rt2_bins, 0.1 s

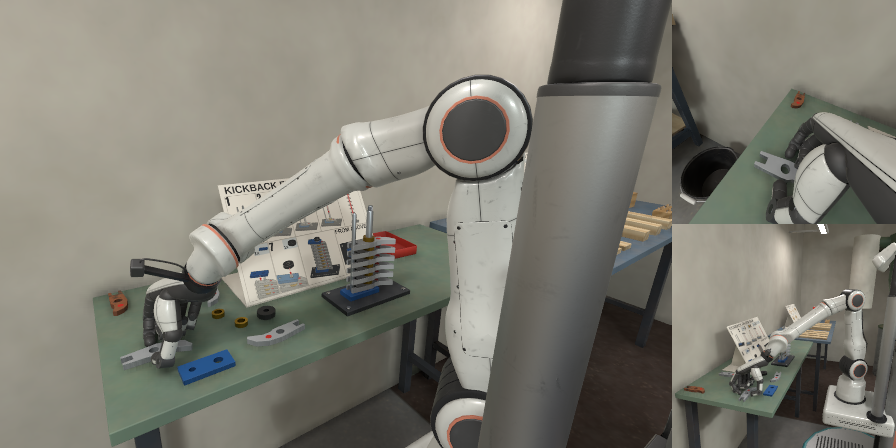R 523 339 -2, -7 33 -94, 100 8 -5, 25, tips 24 33 155, 24 98 155, 9 62 105, -14 57 94, -30 55 84. Base. Camera -156 380 451, 79 -53 -30, -55 -84 2

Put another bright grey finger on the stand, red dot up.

0 128 128 128 128 128 128 207 128 128 128 128 128 128 128 128 128 128 128 128 128 128 128 128 128 128
